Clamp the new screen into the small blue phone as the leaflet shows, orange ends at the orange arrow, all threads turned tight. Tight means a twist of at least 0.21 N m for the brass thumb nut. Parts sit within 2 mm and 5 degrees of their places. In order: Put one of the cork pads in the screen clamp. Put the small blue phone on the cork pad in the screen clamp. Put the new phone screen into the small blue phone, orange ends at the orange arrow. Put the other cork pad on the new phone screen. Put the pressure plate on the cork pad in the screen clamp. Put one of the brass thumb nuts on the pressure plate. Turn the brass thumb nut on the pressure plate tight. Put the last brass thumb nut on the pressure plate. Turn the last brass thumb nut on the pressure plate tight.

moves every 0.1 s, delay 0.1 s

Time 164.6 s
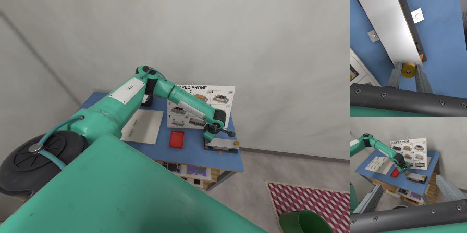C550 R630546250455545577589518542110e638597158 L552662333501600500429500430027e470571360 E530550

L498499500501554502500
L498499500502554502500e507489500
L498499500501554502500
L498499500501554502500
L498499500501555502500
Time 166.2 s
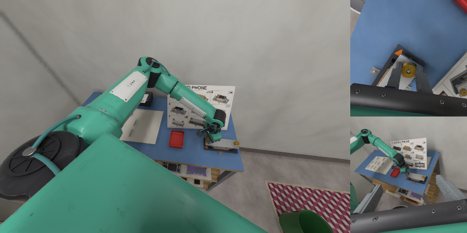C550 R630546250455545577589518542110e638597158 L552662333501600499470501595027e475562360 E530550

hold
hold
hold
L499499500500486499500
L499499500500465499500
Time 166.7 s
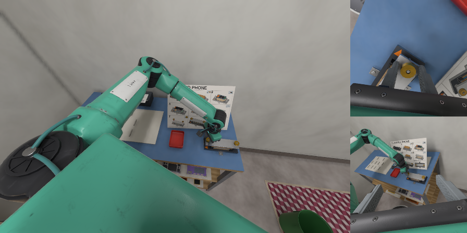C550 R630546250455545577589518542110e638597158 L552662333500600500470500595040e475562360 E530550

L499500500500451499500
L499500500500446499500e498506500
L499499499500446498500
L499499499500446498500
L498499499500446498500
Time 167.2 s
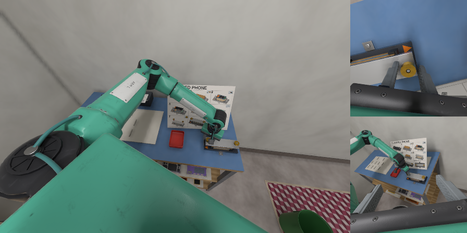C550 R630546250455545577589518542110e638597158 L552662334500600500410500544040e474565360 E530550

L498499500500446498500e496507500
L499499500499446498500
L499500500499446499500
L499500499500446499500e499509499
L499499499500446499500
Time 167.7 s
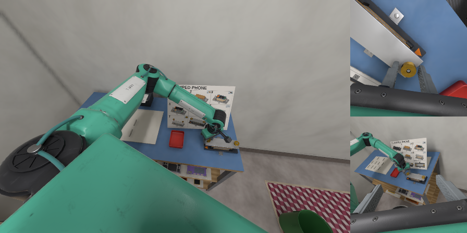C550 R630546250455545577589518542110e638597158 L552662334500600500414500449040e471569360 E530550

L499499499500446498500
L498499500500446498500
L498499500500446498500e497508499
L498499500500446499500
L499499499500446499500
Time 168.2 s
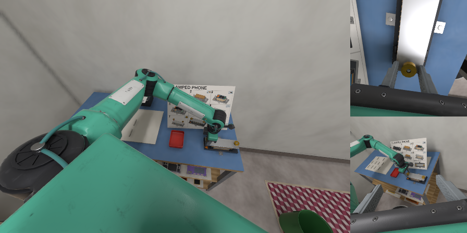C550 R630546250455545577589518542110e638597158 L552662334500600500504500400040e469575360 E530550

L499500499500446498500
L499500500500446498500e497511498
L499499500499446498500
L499499499499446498500
L498500499500446499500
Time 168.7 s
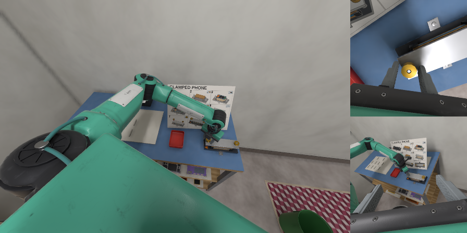C550 R630546250455545577589518542110e638597158 L552662334501600500580500440040e467580359 E530550

L499499500500446499500e499510497
L499499500500446499500
L498499500500446499500
L498500499500446499500
L499499499500446498500e497513496
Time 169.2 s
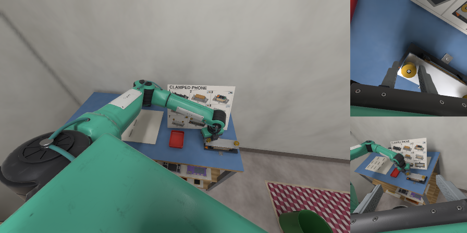C550 R630546250455545577589518542110e638598158 L552662334500600500594500533040e465586357 E530550

L499499500500446498500
L499499500499460499500
L499500499499481500500
hold
L499499500501500500475
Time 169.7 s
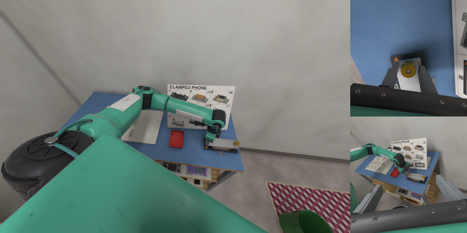C550 R630546251455545577589518542110e638597158 L552662334500600500546500589040e464592355 E530550

hold
hold
hold
hold
L498499499500514500500
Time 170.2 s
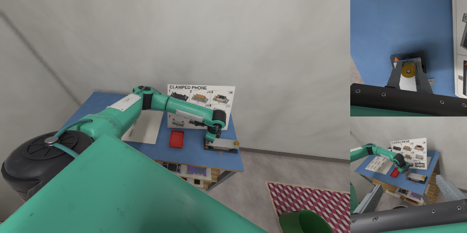C550 R630546251455545577589518542110e638597158 L552662334500600500546500589027e464592355 E530550

L498499499500535500500
L498499499500549501500e505485505
L498499499500554501500
L498499500501555501500
L498499500501554502500
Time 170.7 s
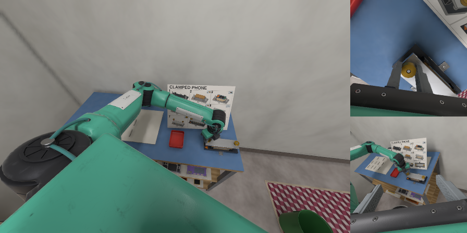C550 R630546250455545577589518542110e638597158 L552662334501600500593499537027e464587357 E530550

L498499500501554502500
L498499500501554502500e507485503
L498499500501554502500
L498499500501554502500
L498499500501554502500
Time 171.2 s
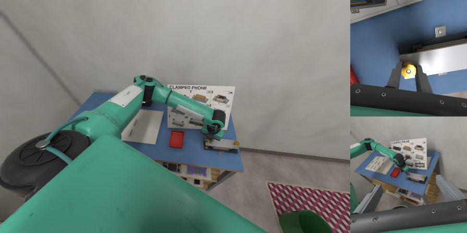C550 R630547251455545577589518542110e638598158 L552662334501600500582499443027e466581359 E530550

L498499500501554502500
L498499500502554502500
L498499500502554502500
L498499500502554502500e509487501
L498499500502554502500
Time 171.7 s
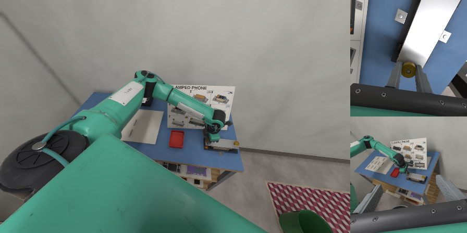C550 R630547251455545577589518542110e638598158 L552662333501600499499499400027e468576360 E530550

L498499500502554502500
L498499500501554501500
L498499500501554501500
L498499500501554502500
L498499500502554502500
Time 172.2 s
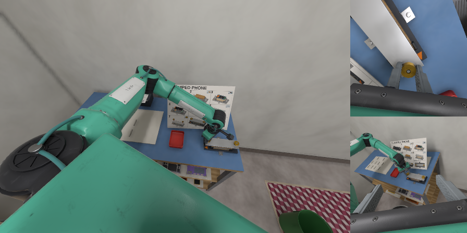C550 R630547251455545577589518542110e638598158 L552663333501600499416500445027e471570360 E530550

L498499500501554501500e507489500
L498499500501554501500
L498499500501554502500
L498499500501555502500
L498499500501554502500
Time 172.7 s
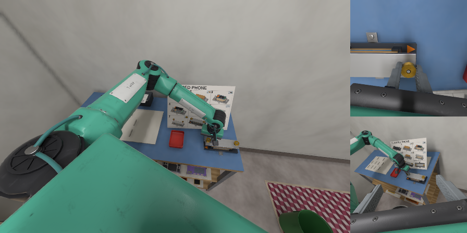C550 R630546251455545577589518542110e638597158 L552662333501600500408501539027e473565360 E530550

L498499500501554502500
L498499500502554502500
L498499500502541502500
L498499500502519502500
hold
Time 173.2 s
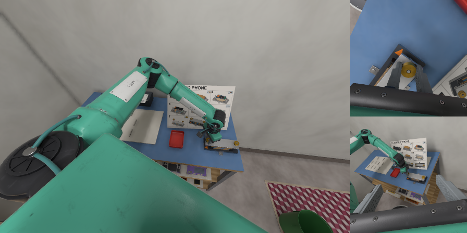C550 R630546250455545577589518542110e638597158 L552662333501600499469501595027e475562360 E530550

hold
L498499500501500500513
hold
hold
hold
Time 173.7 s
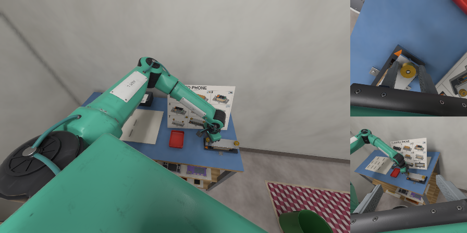C550 R630546250455545577589518542110e638597158 L552662333501600500469500595040e475562360 E530550

L499500500500495500500
L499500500500476500500e503502499
L499499500500457499500
L499499499500448498500
L498499499500446498500
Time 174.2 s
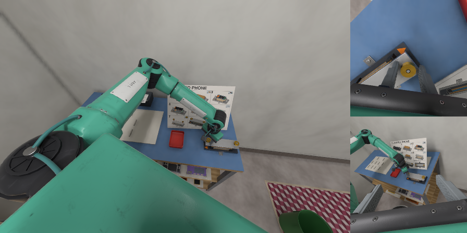C550 R630547251455545577589518542110e638598158 L552663334500600500433500575040e475563360 E530550

L499499500500446499500e498506500
L499499500499446499500
L499500500499446498500
L498500500500446498500
L498499499500446498500e497506500
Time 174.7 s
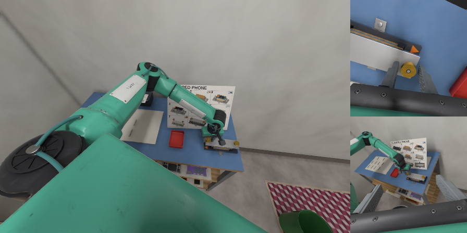C550 R630546251455545577589518542110e638597158 L552663334500600500401500486040e473567360 E530550

L499499499500446499500
L499499500500446499500
L499499499500446498500
L499499499500446498500
L499499499499446498500e497509499
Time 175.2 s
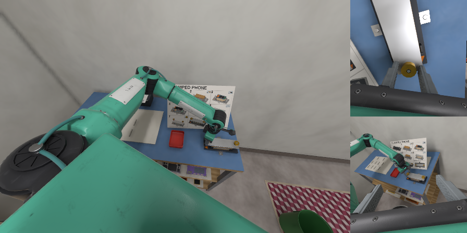C550 R630546250455545577589518542110e638597158 L552662333500600501456501410040e471571360 E530550

L499499500500446498500
L498500500500446499500
L498500500499446499500
L499499500500446498500
L499499499500446498500e498509498
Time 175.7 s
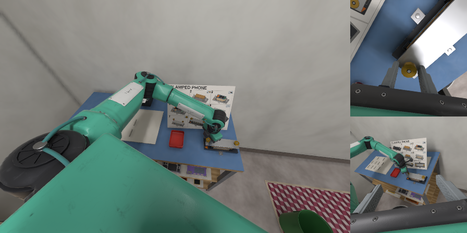C550 R630546250455545577589518542110e638597158 L552662334500600500551500414040e468577360 E530550

L499499499500446499500
L499499500499446499500
L499500499500446499500
L498500500500446499500
L499499499500446498500e497511497
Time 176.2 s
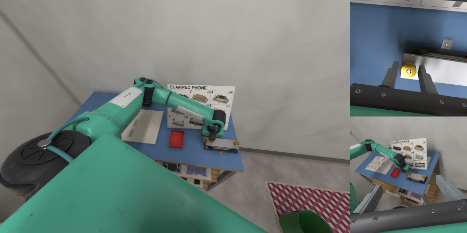C550 R630546250455545577589518542110e638597158 L552662333500600500600500494040e466583358 E530550

L498499500500446498500
L499499500500446499500
L498500499499446499500
L499499499500451499500e498511496
L498500500500470499500
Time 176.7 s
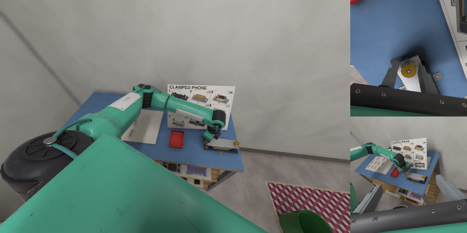C550 R630546251455545577589518542110e638597158 L552662333500600500561500580040e464590356 E530550

L500499500500489499500
hold
L499499499500500500475
hold
hold
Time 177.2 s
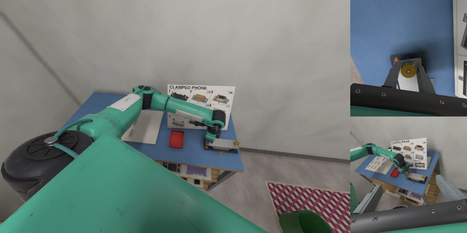C550 R630546251455545577589518542110e638598158 L552663334500600500545500589028e464592356 E530550

hold
L498499499500506500500
L498499499500524500500
L498499499500543501500
L498499499501553501500
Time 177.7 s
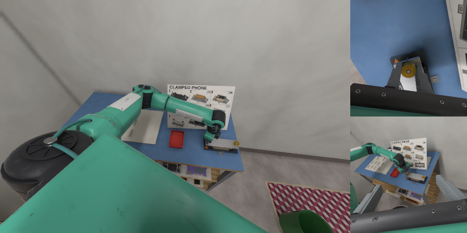C550 R630546250455545577589518542110e638597158 L552663334501600500564499577027e463591356 E530550

L498499500501555502500e507484505
L498499500501554502500
L498499500501554502500
L498499500501554502500
L498499500501554502500
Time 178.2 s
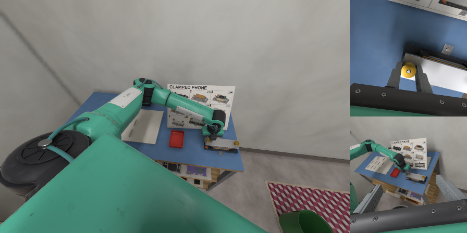C550 R630546250455545577589518542110e638597158 L552662334501600500599499489027e466584358 E530550

L498499500501554502500e508487502
L498499500501554502500
L498499500501554502500
L498499500501554502500
L498499500502554502500e509487501
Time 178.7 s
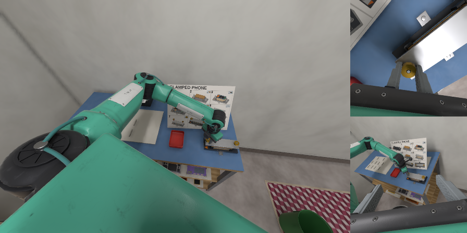C550 R630546251455545577589518542110e638597158 L552662334501600499546499411027e467578359 E530550

L498499500502554502500
L498499500502555502500
L498499500502555502500
L498499500502554502500
L498499500501554501500
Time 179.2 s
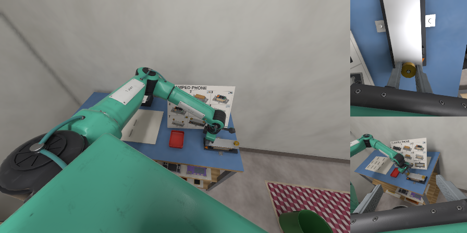C550 R630547250455545577589518542110e638598158 L552663333501600500452500413027e470572360 E530550

L498499500501554501500
L498499500501554501500e508489500
L498499500501554502500
L498500500502554502500
L498499500501554502500
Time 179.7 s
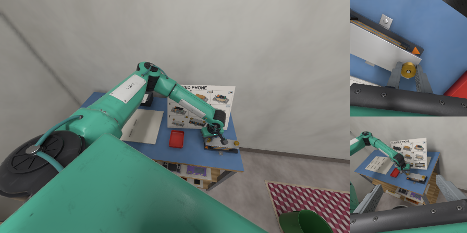C550 R630546251455545577589518542110e638597158 L552662333501600500400501491027e472567360 E530550

L498499500501554502500
L498499500501554502500
L498499501501554502500
L498499501501554502500
L498499501502549502500
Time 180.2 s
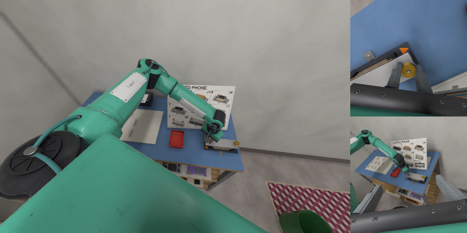C550 R630546251455545577589518542110e638597158 L552663333501600499437502578027e474564360 E530550

L498499500502530502500e509494498
L498500500502512501500
hold
hold
L498500500501510501500
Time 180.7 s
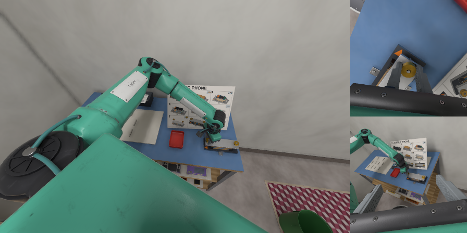C550 R630547251454545577589518542110e638598158 L552663333501600499470501595027e475562360 E530550

L498500500501518501500
L498500500501514501500
hold
L498500500501501501500
hold
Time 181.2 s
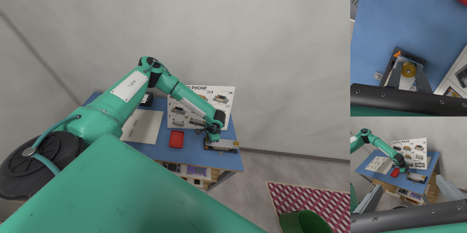C550 R630547251455545577589518542110e638598158 L552663333501600499487501599027e475562360 E530550

hold
L498500500501500501513
hold
L498500499501500500500
hold
L499500499501496500500
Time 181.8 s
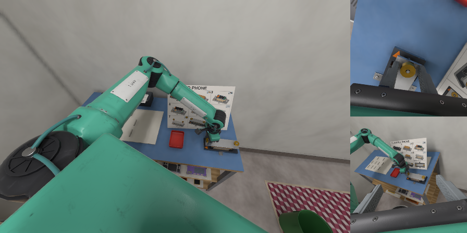C550 R630547251455545577589518542110e638598158 L552663334501600500487500599040e476561360 E530550

L499500499500478500500
L499500499500459499500
L500500500500448498500e499505500
L500500500500446498500
L500500500500445498500
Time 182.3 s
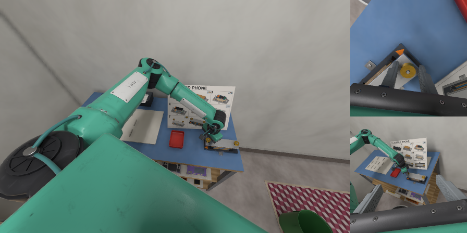C550 R630546251455545577589518542110e638598158 L552663333500600500442500581040e475563360 E530550

L499500500500445498500
L499500501500446498500
L499500500500446498500e497507500
L499499500500446499500
L499499500500446499500
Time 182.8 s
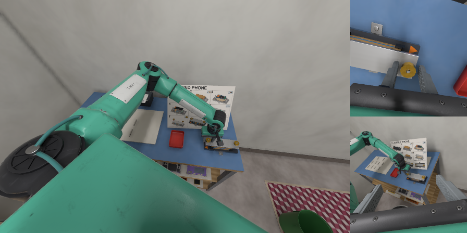C550 R630546251455545577589518542110e638597158 L552663334500600500400500496040e473567360 E530550

L499500500500446498500
L498500499500446498500e495508500
L499500499500446498500
L500500498500446498500
L500500499500446498500
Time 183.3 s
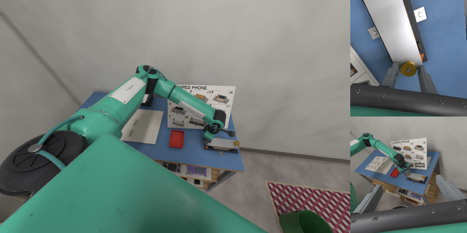C550 R630546250455545577589518542110e638597158 L552662334500600500448500415040e471571360 E530550

L499500500499446498500e496509499
L498500500500445498500
L499500500500445498500
L500500499500446498500
L499500500500446499500e498510498
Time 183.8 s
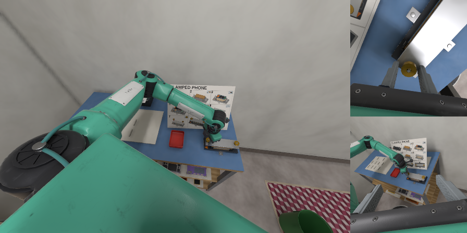C550 R630546251455545577589518542110e638597158 L552662334501600500542500409040e469576360 E530550

L499500500500446499500
L499500500500446499500
L499500500500446498500
L499500500500449498500
L498499499500468499475e499506498
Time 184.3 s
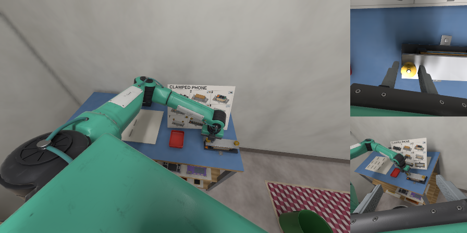C550 R630546251455545577589518542110e638597158 L552663334500600500599500484040e466583358 E530550

L498499500500488500500
hold
L498500500
hold
hold
L498500500500523501500
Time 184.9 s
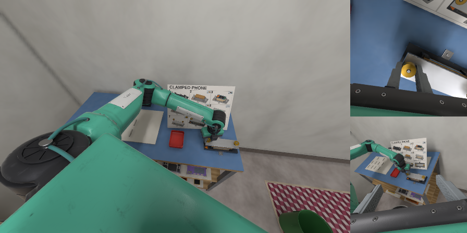C550 R630547251455545577589518542110e638598158 L552663334501600500599499513027e466584358 E530550

L498500500500546501500
L498500500501557502500
L498500500501558502500
L498500500501558502500e508484503
L498500500501557502500
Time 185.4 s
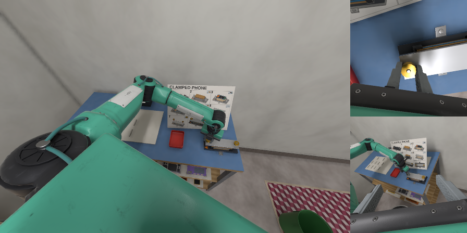C550 R630547251455545577589518542110e638597158 L552663334501600500582499443027e467580359 E530550

L498500500501557503500
L498500500502558502500
L498500500502558502500
L498500500502557502500
L498500500502557502500
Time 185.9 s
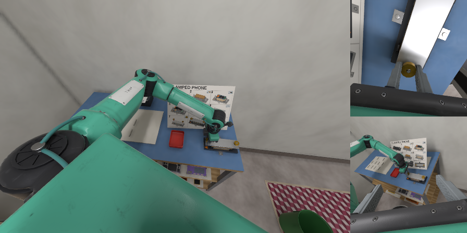C550 R630546251455545577589518542110e638597158 L552663333501600499492499400027e469574360 E530550

L498500500501558501500
L498500500501558501500e508488500
L498500500502556502500
L498500500502546502500
L498500500501535501500
